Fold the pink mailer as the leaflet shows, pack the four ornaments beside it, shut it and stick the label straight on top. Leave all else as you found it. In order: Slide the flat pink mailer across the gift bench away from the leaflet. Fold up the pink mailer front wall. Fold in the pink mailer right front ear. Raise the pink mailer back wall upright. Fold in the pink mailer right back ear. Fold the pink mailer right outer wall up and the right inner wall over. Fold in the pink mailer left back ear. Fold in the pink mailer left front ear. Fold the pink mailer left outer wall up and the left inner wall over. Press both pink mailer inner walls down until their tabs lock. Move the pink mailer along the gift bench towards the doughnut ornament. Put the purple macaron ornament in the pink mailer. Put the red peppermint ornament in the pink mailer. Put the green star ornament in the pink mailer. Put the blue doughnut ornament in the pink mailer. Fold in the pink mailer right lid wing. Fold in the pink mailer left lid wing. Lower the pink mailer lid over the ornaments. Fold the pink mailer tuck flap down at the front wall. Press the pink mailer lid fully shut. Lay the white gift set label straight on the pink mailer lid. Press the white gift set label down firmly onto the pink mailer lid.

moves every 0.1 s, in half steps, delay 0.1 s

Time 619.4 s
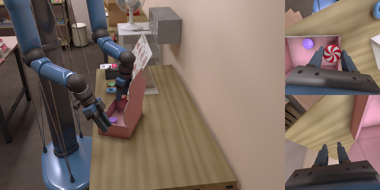C529 R458673476548587487527500596030e369615536 L465681550481598510544499590053e435615615

L488594475501492504500
L496582493
L501558499497500500511
L501532501
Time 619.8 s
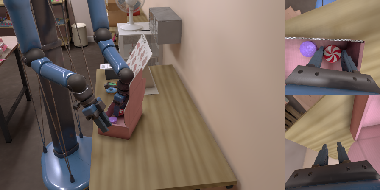C529 R458673476548587487527500596030e369615536 L462699545478597511540499592053e440612605

hold
hold
L500502500
hold
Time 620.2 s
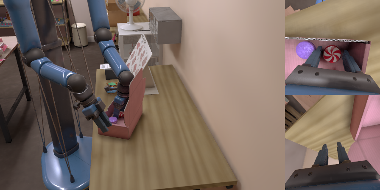C529 R458673476548587487527500596030e369615536 L462701545478597510540499592064e441612604

hold
hold
R485470525 L499454501
R468440548 L499408501
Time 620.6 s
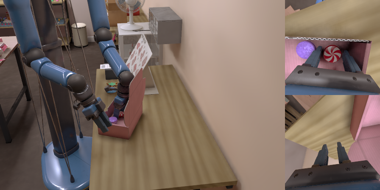C529 R458672477548587487527500596030e369615536 L462700545478597510540499592064e441612604

R460432559 L496392504
R463436557 L494400505
R477460535 L497438503
L500480500
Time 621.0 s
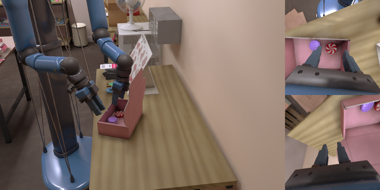C529 R450658489548586486527500596030e359616544 L462678546479597509540500592064e437614610

hold
hold
R500500500
hold
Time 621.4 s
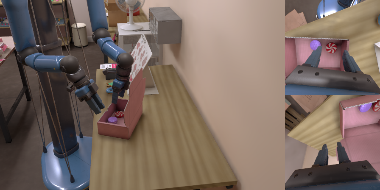C529 R450658488548587487527500596030e358616545 L462678545478597510540499592064e437614610

L498498504
R497498503
hold
hold
